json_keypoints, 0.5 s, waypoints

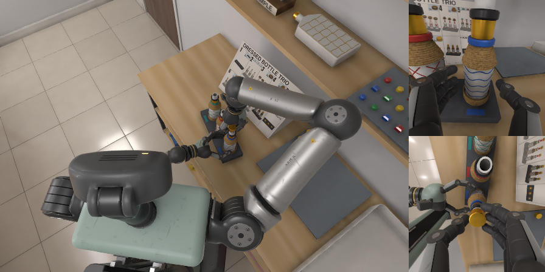R 477 -197 256, 3 1 -100, 63 -77 1, 27, tips 0 -22 145, 23 16 146, 0 23 148, -23 16 146. L 462 -175 108, 46 -85 -26, -88 -47 -1, 72, tips 0 46 145, 23 -44 147, 0 -44 147, -23 -44 147. Base. Camera -3 -172 1155, 42 8 -90, 14 -99 -3
{"right": {"points": [474.1, -198.5, 375.5, 462.2, -179.0, 255.3, 492.3, -215.7, 255.8], "thumb": [0.0, -22.2, 145.3], "index": [23.0, 15.9, 145.7], "middle": [0.0, 22.9, 147.6], "ring": [-23.0, 16.0, 145.8]}, "left": {"points": [406.7, -72.9, 138.7, 421.3, -196.6, 107.0, 502.1, -153.4, 108.2], "thumb": [0.0, 45.6, 145.1], "index": [23.0, -44.0, 146.6], "middle": [0.0, -43.7, 146.6], "ring": [-23.0, -44.0, 146.6]}, "base": [0.0, 0.0, 0.000]}

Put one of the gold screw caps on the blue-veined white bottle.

{"right": {"points": [472.9, -198.1, 356.0, 466.3, -184.6, 235.9, 486.4, -209.2, 236.2], "thumb": [0.0, -18.0, 144.2], "index": [23.0, 15.3, 145.9], "middle": [0.0, 13.6, 144.7], "ring": [-23.0, 16.3, 145.9]}, "left": {"points": [417.2, -92.9, 135.5, 439.3, -212.4, 103.8, 505.0, -177.3, 104.7], "thumb": [0.0, 38.5, 145.2], "index": [23.0, -38.1, 146.6], "middle": [0.0, -38.8, 146.7], "ring": [-23.0, -38.0, 146.6]}, "base": [-0.1, 0.2, 0.000]}
